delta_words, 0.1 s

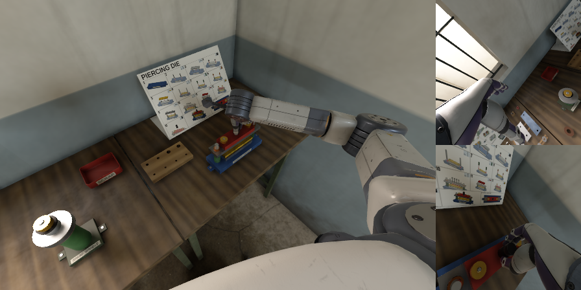R 73 520 509, -1 100 0, 28 0 96, 20, tips 14 29 124, 24 65 125, 6 63 125, -10 42 56, -22 42 51. L -590 138 33, 0 100 0, 35 0 -94, 96, tips 15 12 123, 21 -106 124, 4 -106 125, -13 -107 122, -28 -104 102. Base. Head -20 51. Camera 1518, 0 77 63, 100 0 0

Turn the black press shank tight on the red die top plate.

R left 1 up 1 away 1 cw 5 close 15t504513497i499494498m500494497r500500500l501499500 L right 0
